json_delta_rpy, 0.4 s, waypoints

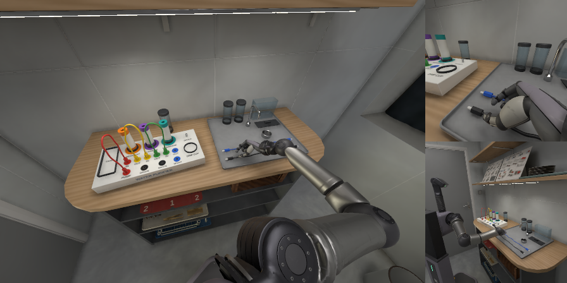R 352 -450 893, 37 63 -68, 86 -50 0, 9, tips 13 24 104, 13 55 105, 6 36 62, -8 34 55. Base. Head -43 45. Camera 109 -58 1412, 52 -48 -70, -68 -74 0

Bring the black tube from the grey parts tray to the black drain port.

{"arm": {"position": {"x": 6.3, "y": 8.7, "z": -26.8}, "rotation": {"roll": 0.4, "pitch": -0.4, "yaw": 0.5}, "thumb": {"thumb_x": 0.0, "thumb_y": -0.6, "thumb_z": 0.2}, "index": {"index_x": -0.1, "index_y": -0.3, "index_z": -0.1}, "middle": {"middle_x": 0.0, "middle_y": 0.1, "middle_z": 0.2}, "ring": {"ring_x": 0.0, "ring_y": 0.1, "ring_z": 0.0}}, "base": {"forward": 0.1, "left": 0.0, "turn_left": 0.0}}
